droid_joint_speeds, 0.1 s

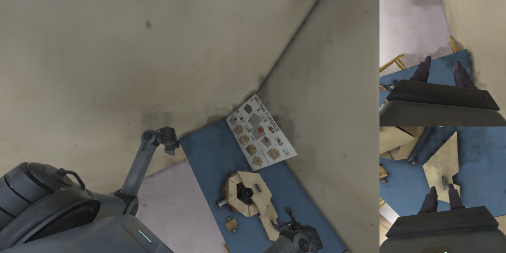R joints 1 -3 34 79 12 -79 81, 353 -449 100, 0 1 -100, 80 -60 -1, 30. L joints -8 -9 20 103 -68 -96 -14, 341 251 192, 0 0 -100, 86 50 0, 57. Torso joints 727. Base. Camera 209 35 1018, 34 24 -91, 58 -81 0

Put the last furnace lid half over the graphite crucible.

[0.04, 0.02, 0.05, -0.14, -0.03, 0.10, -0.01, 0.68, 0.00, 0.00, -0.01, 0.00, 0.00, 0.00, 0.00, 0.40, 0.000, 0.000, 0.000, 0.00]
